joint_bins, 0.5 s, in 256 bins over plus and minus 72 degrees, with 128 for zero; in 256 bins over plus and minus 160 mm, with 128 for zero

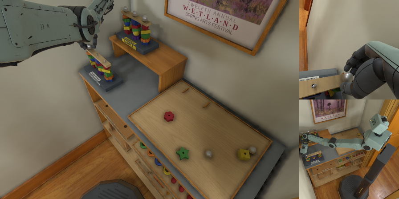R joints -20 58 32 38 -93 -93, 672 348 178, -1 2 -100, -41 91 3, 28, tips 19 33 149, 30 80 150, 8 80 150, -14 48 80. Torso joints 833. Base. Camera 55 -283 678, 59 25 -76, 39 -92 0

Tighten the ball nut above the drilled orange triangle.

128 125 134 128 128 132 40 128 132 128 128 124 128 128 123 128 128 128 128 128 128 128 128
